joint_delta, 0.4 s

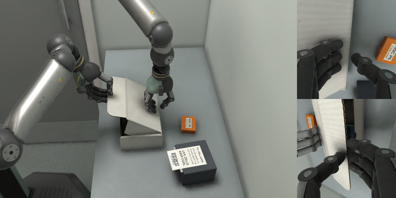R joints 21 4 -64 106 -43 -97 -80, 407 111 188, 50 6 -86, -86 -10 -50, 4, tips 0 -12 145, 23 11 147, 0 10 147, -23 10 147. L joints 81 13 -121 62 -59 9 -31, 587 136 107, -5 0 -100, 99 11 -5, 14, tips 0 17 145, 23 -14 147, 0 -15 147, -23 -15 146. Torso joints 900. Base. Camera 606 -665 932, -5 71 -70, 100 5 -2

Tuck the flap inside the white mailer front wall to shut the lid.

R667541266476549561698501t500500500i500500500m500500500r500500500 L498498498496502500499499t500500500i500500500m500500500r500500500 B500500500
